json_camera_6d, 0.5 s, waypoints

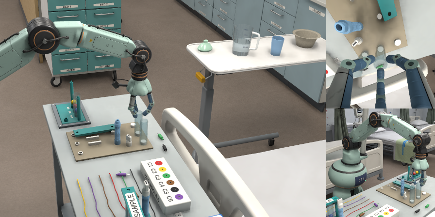R -95 14 1798, -4 87 50, 52 -41 75, 29, tips 0 -23 147, 20 11 147, -19 11 147. Base. Camera 1018, 5 -87 -49
{"arm": {"position": [-0.095, 0.014, 1.798], "rotation": [-0.855, -0.287, 0.433, 0.518, -0.406, 0.753], "gripper": 0.029, "thumb": [0.000, -0.023, 0.147], "index": [0.020, 0.011, 0.147], "middle": [-0.019, 0.011, 0.147]}, "base": [0.000, 0.000, 0.000]}

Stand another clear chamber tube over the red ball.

{"arm": {"position": [-0.096, -0.003, 1.792], "rotation": [-0.852, -0.289, 0.436, 0.521, -0.404, 0.751], "gripper": 0.011, "thumb": [0.000, -0.011, 0.142], "index": [0.005, 0.003, 0.140], "middle": [-0.005, 0.003, 0.140]}, "base": [0.000, 0.000, 0.000]}
